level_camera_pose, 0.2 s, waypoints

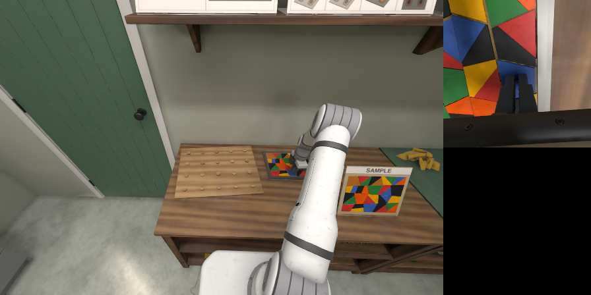R 409 769 598, 0 100 1, 2 1 -100, 4. Base. Camera 1568, 0 70 72, 100 0 0
R602692400500600501502501400004 B500500500

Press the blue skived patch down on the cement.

R608691399500600500502500400007
